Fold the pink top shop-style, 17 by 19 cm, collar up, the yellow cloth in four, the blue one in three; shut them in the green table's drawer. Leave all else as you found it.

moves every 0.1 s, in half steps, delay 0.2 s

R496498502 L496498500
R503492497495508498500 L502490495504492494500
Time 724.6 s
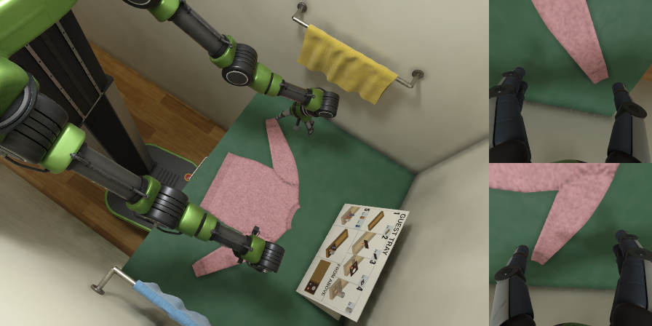C570 R521809272500600500591500460126t500425646i512574647m488574647e462723295 L575808401500600500409500541126t500575645i512426647m488426647e511722408

R514484492486518493500 L512482487507482484500
R521474489478530489500 L519474477510472477500
R521468489474536489500 L522470474512466471500
R520464490475538491500 L520468475512462471500
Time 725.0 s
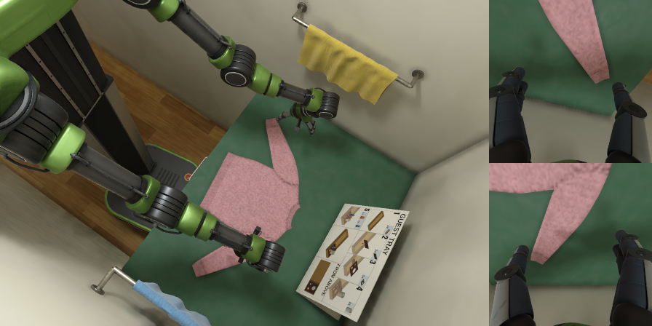C570 R522808272501600497590498456126t500425646i512574647m488574647e461724296 L576807400503600502407502537126t500575645i512426647m488426647e510723408

R518464491477538490500 L518466475510460472500
R516466491478538489500 L514466475508460473500
R514468492478540489500 L512466476509460475500
R511468495478540489500 L509466479507460475500
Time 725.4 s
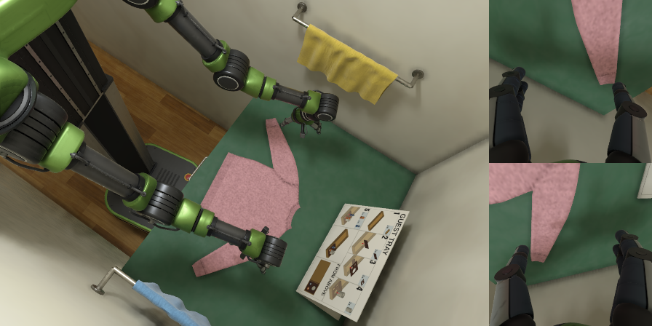C570 R527802269505598481577484438126t500425646i512574647m488574647e458727298 L581802395519597512403517515126t500575645i512426647m488426647e505727406

R509468494480542489500 L509466479507460475500
R507466495480542489500 L505468481505458476500
R505466496482542488500 L503468481504458477500
R502468499484542487500 L500468483504458477500
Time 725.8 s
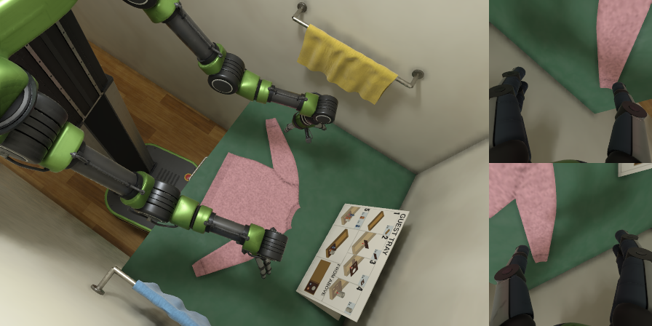C570 R529797268505595468559471424126t500425646i512574647m488574647e456729300 L583796392529593522405531494126t500575645i512426647m488426647e501730405

R499468498485542489500 L498468486502458478500
R496468500487542488500 L495468487500458478500
R494466500487542488500 L495466487498458479500
R492466501488544487500 L493466488499456481500
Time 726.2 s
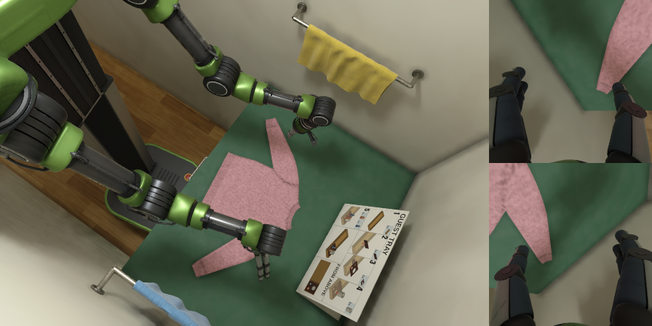C570 R530792267502591458537461416126t500425646i512574647m488574647e453731302 L584791390534589531414543472126t500575645i512426647m488426647e497732404

R490466502490544487500 L489468489499456481500
R486468503490544487500 L487468490497456482500
R484468504493544488500 L485468491495456483500
R484468504493544488500 L484468492494456485500
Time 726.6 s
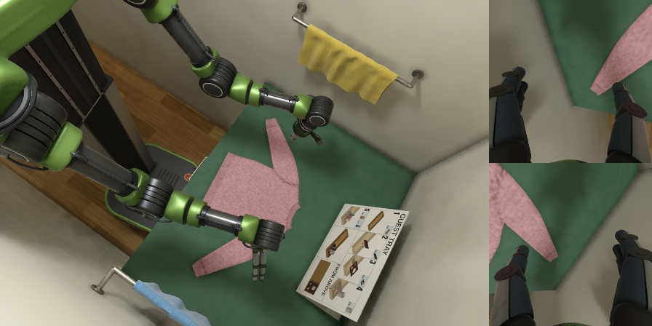C570 R529787267497588453516454413126t500425646i512574647m488574647e450733304 L583787388535585538427550454126t500575645i512426647m488426647e494733403

R483468505495544487500 L482468492492456486500
R481466506497544486500 L483466494492458486500
R479466506497544486500 L481466495490458487500
R476466505498544486500 L479466496488456487500
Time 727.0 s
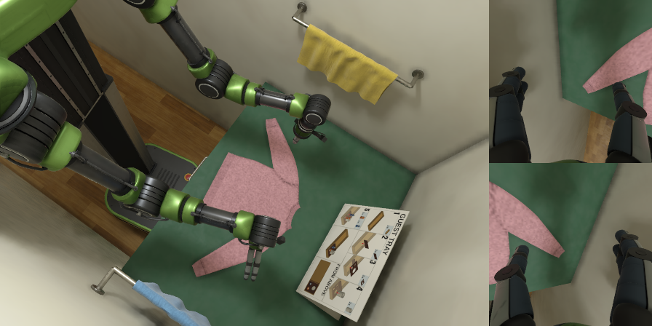C570 R526781268490587451487450414126t500425646i512574647m488574647e447735305 L580781386532584545448555434126t500575645i512426647m488426647e491735403

R476468505498542486500 L479468496488456487500
R476466505500542485500 L477468496487456488500
R475468508503542486500 L478468498487458488500
R473466509505544485500 L476466499485458491500
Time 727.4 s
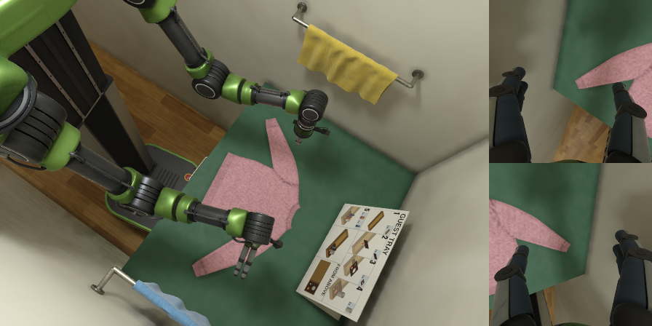C570 R523776268486587453462451421126t500425646i512574647m488574647e444737306 L577775386526584547471553421126t500575645i512426647m488426647e489737404

R473466507505544485500 L476466499484458492500
R473466507505542485500 L475466497482458492500
R473466507507542484500 L476466499480458493500
R471466508508542484500 L476466499481460495500
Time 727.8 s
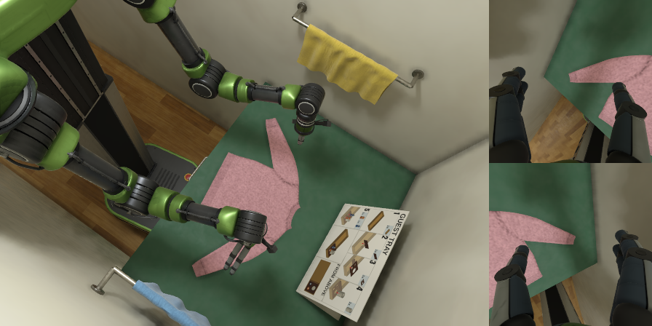C570 R519771270482590459440457433126t500425646i512574647m488574647e440739307 L573770385520587545494547412126t500575645i512426647m488426647e486738405

R471468508508542484500 L476466499479460496500
R471466508510540483500 L476466499479460496500
R471468508513540484500 L474468500477462496500
R471466508513540484500 L474468500477462496500
